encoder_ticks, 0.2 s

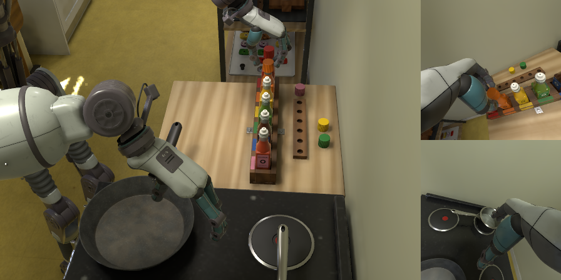R joints 100 49 -84 94 -116 71 -132, 804 -244 325, 0 0 -100, 100 0 0, 119, tips 21 -14 152, 30 130 154, 6 130 155. L joints 106 72 -107 120 49 -77 91, 618 400 191, 0 -2 -100, -82 -57 1, 38, tips 21 -29 153, 34 -86 155, 9 -87 155. Torso joints 555. Base. Camera 1191 -673 1084, -42 56 -71, 83 55 -5
3190,2609,1097,3122,727,2854,548,119,21,-14,152,30,130,154,6,130,155,3252,2867,835,3416,2605,1174,3087,38,21,-29,153,34,-86,155,9,-87,155,555,0,0,2048

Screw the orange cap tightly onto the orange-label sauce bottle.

3190,2609,1097,3121,728,2853,548,119,21,-14,152,30,130,154,6,130,155,3242,2776,847,3372,2662,959,3376,37,21,-29,153,34,-86,155,9,-87,155,555,0,0,2048
